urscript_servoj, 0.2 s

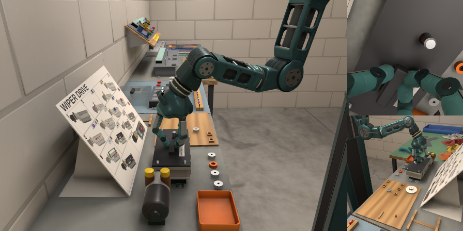R joints -42 6 104 -14 -72 -160, 388 246 953, 0 0 -100, -93 -37 0, 7, tips 0 -23 151, 5 3 151, -5 3 150. Torso joints 832. Base. Camera 124 873 1329, 36 -85 -39, -92 -39 -2
servoj([-0.7353, 0.1024, 1.8066, -0.2364, -1.2523, -2.7867])
rq_move(243)
set_thumb([0.000, -0.023, 0.151])
set_index([0.005, 0.003, 0.151])
set_middle([-0.005, 0.003, 0.150])
set_torso([0.832])
set_base([0.000, 0.000, 0.0000])

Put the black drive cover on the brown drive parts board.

servoj([-0.7366, 0.1073, 1.8178, -0.2347, -1.2689, -2.7900])
rq_move(212)
set_thumb([0.000, 0.004, 0.137])
set_index([-0.026, -0.015, 0.121])
set_middle([0.025, -0.014, 0.123])
set_base([0.000, 0.000, 0.0007])
